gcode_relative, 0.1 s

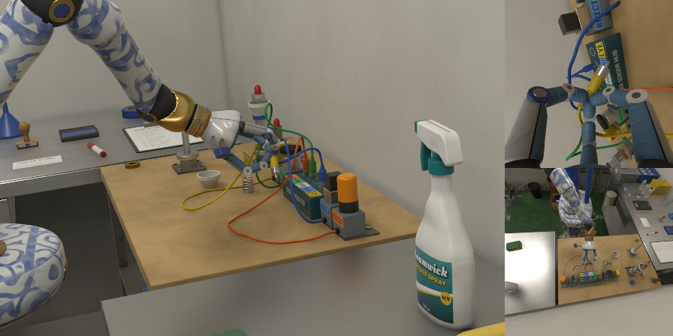R 642 121 122, 86 -2 -51, -35 71 -61, 1, tips 0 -10 133, 5 7 131, -6 4 131. Base. Camera 352 -1364 535, 16 95 -28, 98 -19 -9

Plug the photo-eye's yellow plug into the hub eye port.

G91 G1 X9.0 Y-2.8 Z2.1 A5.9 B-1.9 C-3.9 S1.6
M100 (thumb) 0.0 1.6 -2.0
M100 (index) -2.0 -1.5 -2.5
M100 (middle) 2.0 -1.0 -2.5
